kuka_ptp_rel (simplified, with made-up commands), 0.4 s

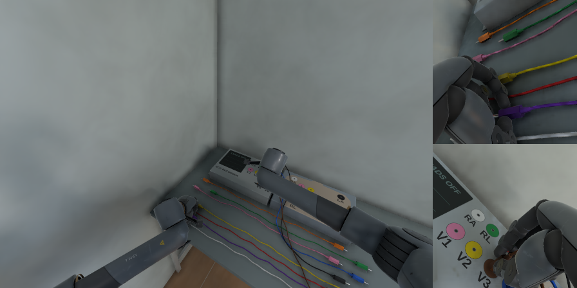R joints 43 39 -55 82 15 -65 74, 705 -202 88, 11 -6 -99, 95 -30 13, 1, tips 17 39 122, 24 58 124, 6 57 124, -13 42 57. L joints 14 37 -49 106 6 -61 52, 527 115 2, 1 0 -100, -99 15 -1, 1, tips 17 -34 108, 25 -59 109, 6 -44 75, -13 -40 67. Torso joints 619. Base. Camera 135 3 668, 80 2 -60, 3 -100 0

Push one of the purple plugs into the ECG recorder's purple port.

R: PTP_REL {A1 -0.41, A2 -1.28, A3 -0.63, A4 -2.76, A5 -0.92, A6 2.05, A7 0.40}
R: GRIP(0.0)
L: PTP_REL {A1 0.32, A2 -0.20, A3 -0.05, A4 -0.50, A5 0.27, A6 0.05, A7 -0.12}
L: GRIP(0.0)
L: SET_thumb({thumb_x 0.8, thumb_y -1.4, thumb_z -1.8})
L: SET_index({index_x -0.3, index_y 1.9, index_z -1.5})
L: SET_middle({middle_x 0.0, middle_y 0.1, middle_z -2.8})
L: SET_ring({ring_x 0.0, ring_y 0.0, ring_z -3.7})
